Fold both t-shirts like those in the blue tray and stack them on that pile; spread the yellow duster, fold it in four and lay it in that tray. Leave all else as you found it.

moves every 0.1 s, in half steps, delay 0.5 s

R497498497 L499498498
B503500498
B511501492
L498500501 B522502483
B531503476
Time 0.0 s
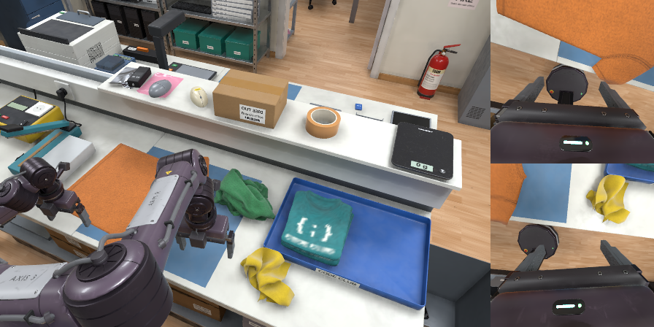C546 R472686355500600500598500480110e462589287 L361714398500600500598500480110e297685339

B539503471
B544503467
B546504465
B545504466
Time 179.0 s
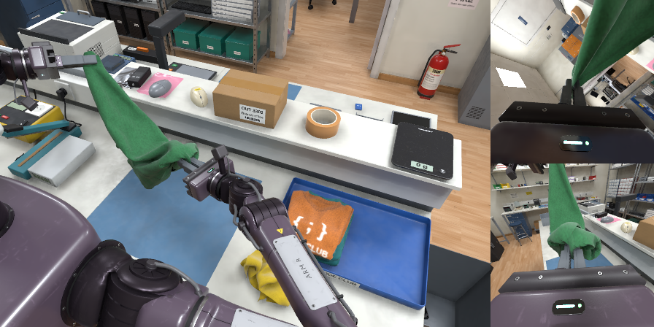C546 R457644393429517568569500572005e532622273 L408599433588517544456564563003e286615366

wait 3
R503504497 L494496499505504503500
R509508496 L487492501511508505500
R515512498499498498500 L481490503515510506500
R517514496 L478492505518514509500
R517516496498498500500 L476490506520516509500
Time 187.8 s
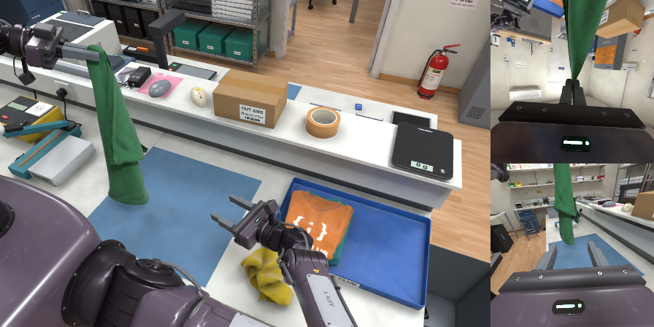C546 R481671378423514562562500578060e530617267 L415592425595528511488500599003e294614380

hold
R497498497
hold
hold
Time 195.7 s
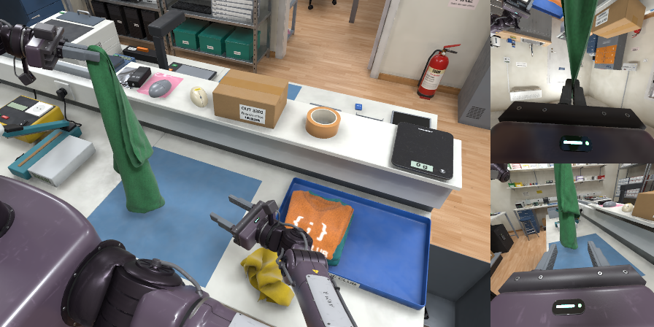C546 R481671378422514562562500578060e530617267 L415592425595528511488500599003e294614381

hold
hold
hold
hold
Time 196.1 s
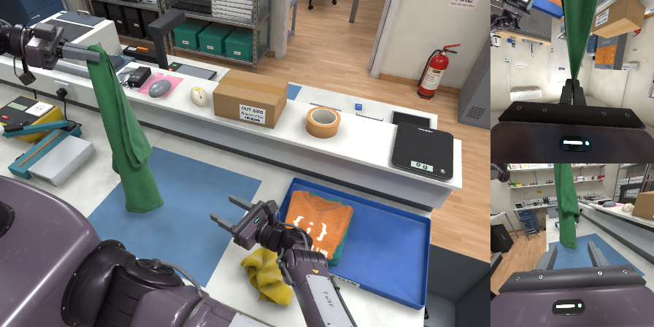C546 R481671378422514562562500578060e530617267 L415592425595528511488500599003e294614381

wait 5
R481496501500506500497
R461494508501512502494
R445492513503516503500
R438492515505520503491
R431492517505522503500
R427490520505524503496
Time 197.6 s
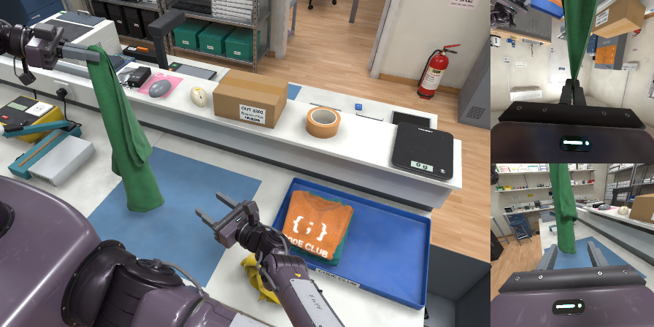C546 R472670381428511569569500572059e530618267 L415592425595528511488500599003e294614381

R437492519503524503500
R446494517502524500500
R468496510502514500500e484558539
Re499510527
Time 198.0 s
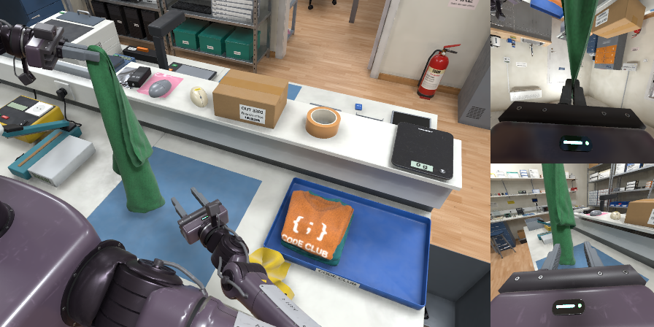C546 R454668386444506583583500556045e531629272 L415592425595528511488500599003e294614381

hold
R493498504502506500497e495516528
R468496521502516500497e467568557
R458494526502520500500e453584564
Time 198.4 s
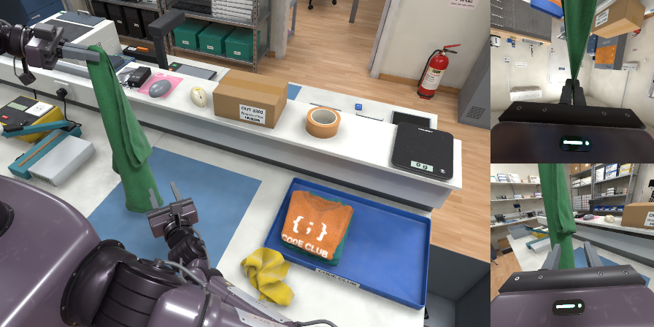C546 R440666391460504592592500540045e527648283 L415592425595528511488500599003e294614381

R476498514e472542544
Re499502529
R499498496e504492526
R485496509502510500500e474530543
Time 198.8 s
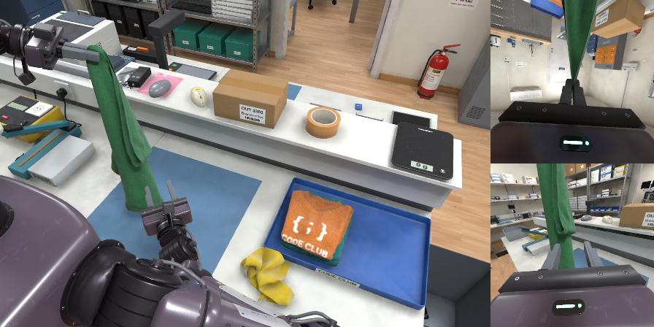C546 R439666392463503593593500537045e527651288 L415592425595528511488500599003e294614381

R468496527502518500500e433568559
R463496532502520500500e426566564
R471496526502516500500e439540561
R482496512500510500500e465520539
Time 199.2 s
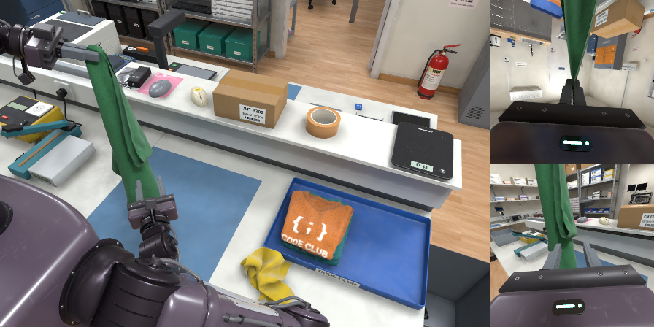C546 R433666396471502596596500529042e521661299 L414592425595528511488500599003e294614381

hold
hold
hold
hold
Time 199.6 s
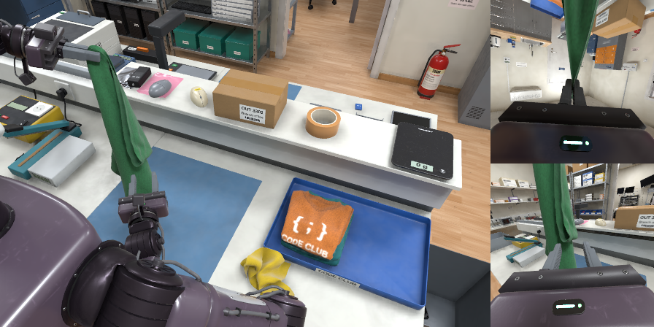C546 R429665400480501598598500520042e511671310 L415592425595528511488499599003e294614381

hold
hold
hold
hold
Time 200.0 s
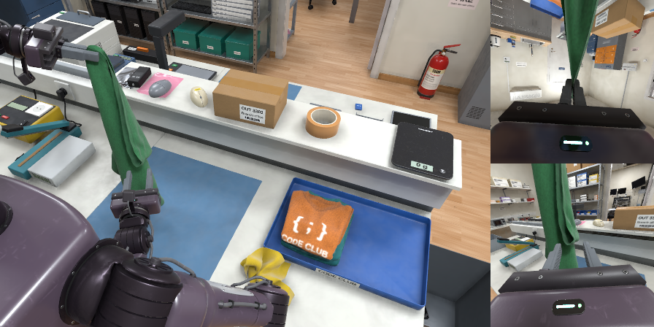C546 R425665403486501599599500514042e506674314 L414592425595528511488500599003e294614381

hold
hold
hold
hold
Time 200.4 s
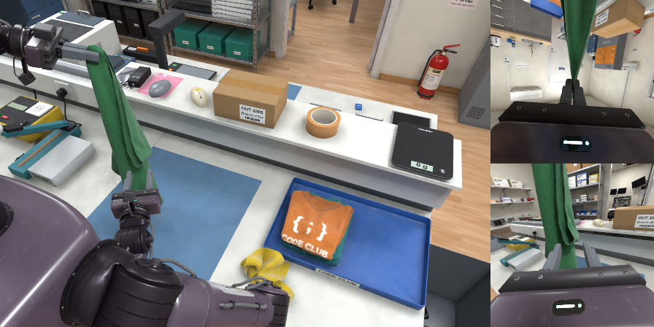C546 R425665403486501599599500514042e506674314 L414592425595528511488500599003e294614381

hold
hold
hold
hold
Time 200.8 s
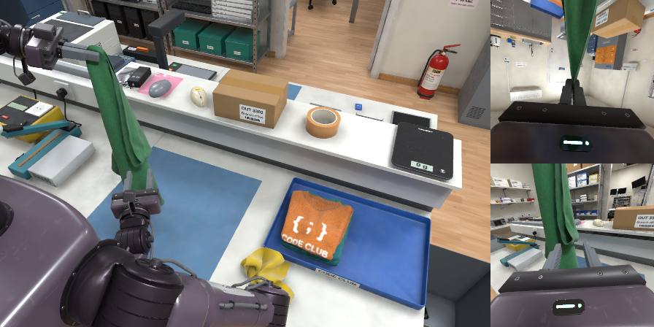C546 R425665403486501599599500514042e506674314 L415592425595528511488500599003e294614381

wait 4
R497498503
R491498510502500500503
R490498514
R489498518500500500500
R491498518
R493496519
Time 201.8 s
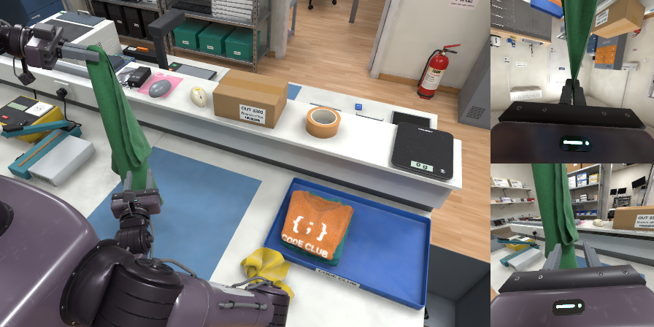C546 R425665403486501599599500514042e506674314 L414592425595528511488500599003e294614381

R495500521
R496498524
R498498524
R498498522
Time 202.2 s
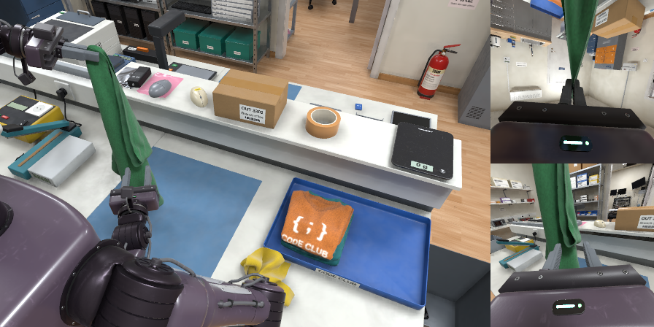C546 R423665406486500599599500514042e504675317 L414592425595528511488500599003e294614381

R499498518
R498498514e500492516
hold
R500498498
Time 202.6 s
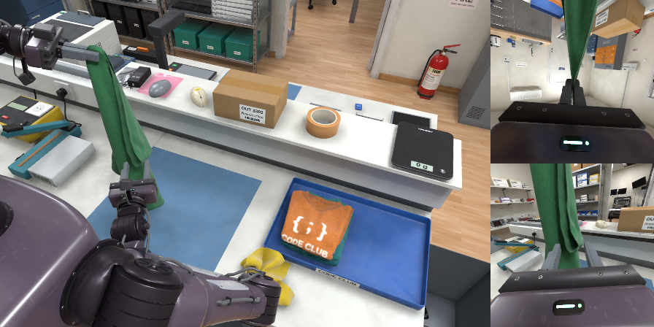C546 R421665412486500599599500514045e502675320 L415592425595528511488500599003e294614381

hold
hold
hold
hold
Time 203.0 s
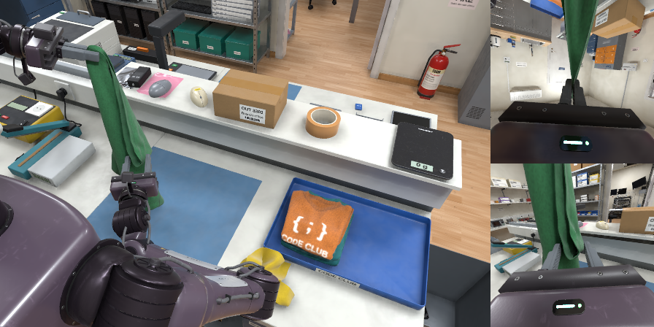C546 R421665417486500599599500514045e501674323 L415592425595528511488500599003e294614381

R503500497
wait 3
R501498496500500500491
hold
hold
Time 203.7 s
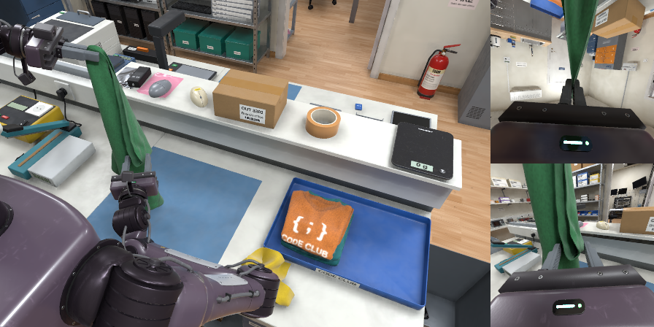C546 R421665417486500599599500514045e501673324 L414592425595528511488500599003e294614381

hold
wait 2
R501498496500500500491
hold
hold
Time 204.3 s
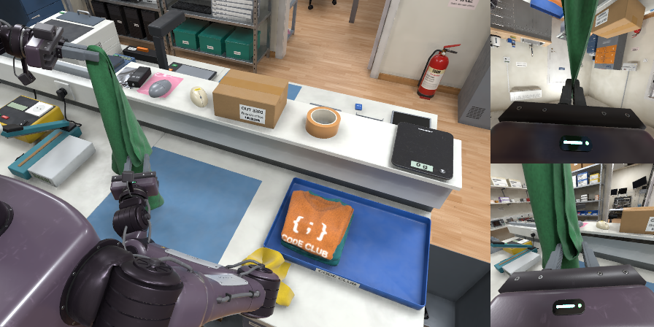C546 R421665417486501599599500514036e501673324 L414592425595528511488500599003e294614381

hold
hold
hold
hold
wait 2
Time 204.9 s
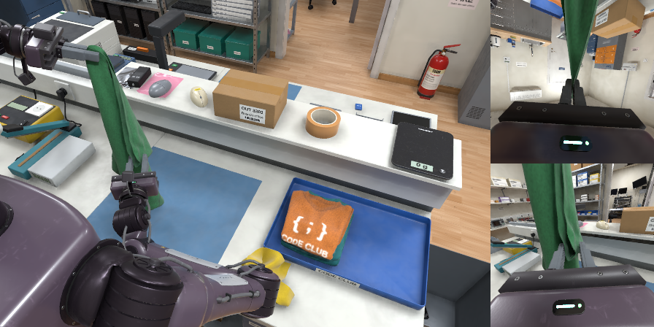C546 R421665417486501599599500514027e501673324 L414592425595528511488500599003e294614381

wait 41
R501498496502500500490
hold
R501500496500500500500
hold
hold
hold
hold
hold
R501498496500500500491
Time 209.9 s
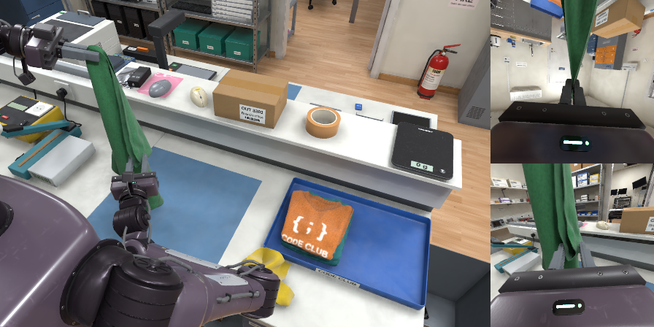C546 R421665417486500599599500514027e501673323 L414592425595528511488500599003e294614381

hold
R500498498500500500503
hold
R501498496500500500495
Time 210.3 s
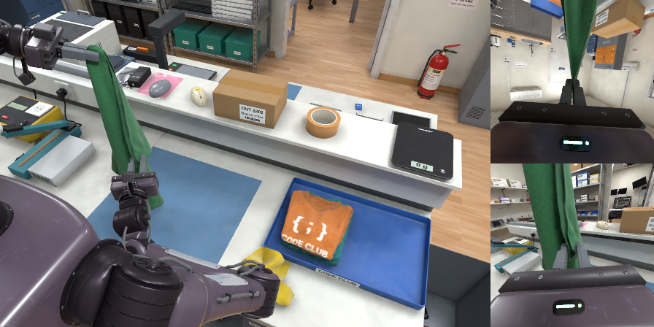C546 R421665417486500599599500514017e501673323 L414592425595528511488500599003e294614381

hold
R501498496500500500495
R501498496502500500495
hold
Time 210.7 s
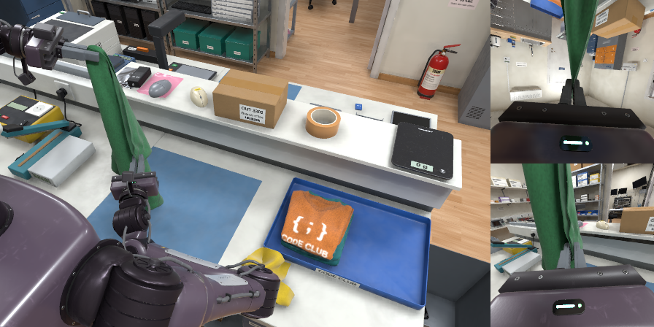C546 R421665417486501599599500514007e501673324 L414592425595528511488500599003e294614381

R501500496500500500500
hold
hold
hold
hold
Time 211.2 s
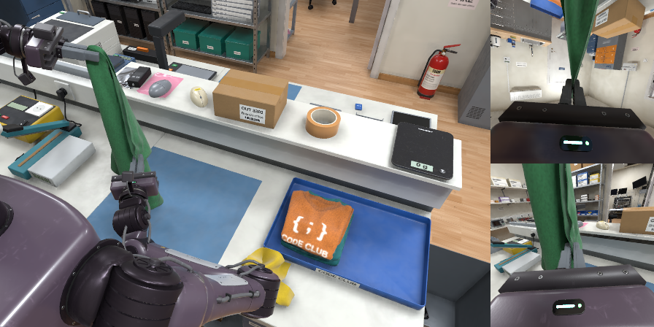C546 R421665417486500599599500514003e501673324 L414592425595528511488500599003e294614381

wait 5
R513496489500492500500 L501500496500502500500
R527492482498484500500
R541488477496480499500 L501502494500502502500
R546484473496476499500 L502504492499504504500
R552480468496472499500 L500504494500504502500
R554478466494472499500 L497504495500504502500
R554476466492474498500 L495506495500506502500
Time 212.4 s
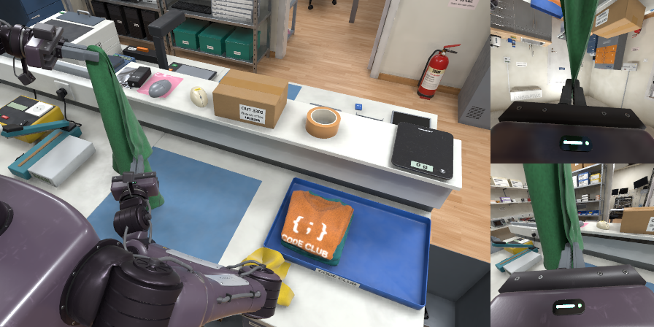C546 R421665417485500599599500515003e504672322 L414592425595528511489500599003e294614381

R554472468492474498500 L495506495501506502500
R556468469491476496500 L495506495501504504500
R558460467489478493500 L497504495499504504500
R560450466488480491500 L498506493499504504500
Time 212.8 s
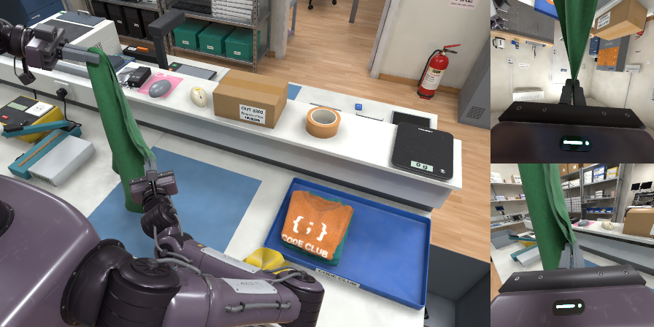C546 R432661412467503594594499533003e523656311 L414593425595529508491500600003e294614381

R562442466486480490500 L497506495501504504500
R560436468486480490500 L495506495501504504500
R559432472486482488500 L495508495501504504500
R554432477486484488500 L495508497501504504500
